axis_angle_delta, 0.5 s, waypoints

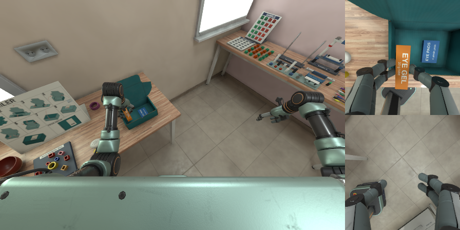R 476 -571 133, 16 -2 -99, -5 -100 1, 66, tips 0 -42 145, 12 41 147, -12 41 147. L 521 288 132, 12 10 -99, 54 -84 -2, 24, tips 0 21 146, 12 -21 146, -12 -20 147. Base. Head 0 57. Camera 123 -2 738, 54 0 -84, 0 -100 0

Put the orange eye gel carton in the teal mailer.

right position: 0.0 0.0 0.0; rotation: -0.73 -0.68 -0.07 0.4; gripper: 6.6; thumb: 0.0 0.0 0.0; index: 0.0 0.0 0.0; middle: 0.0 0.0 0.0
left position: 4.5 -1.5 -5.2; rotation: 0.33 -0.92 -0.22 0.1; gripper: 1.0; thumb: 0.0 -0.4 -0.2; index: 0.0 0.2 0.0; middle: 0.0 0.4 -0.1
base: 0.0 0.0 0.0
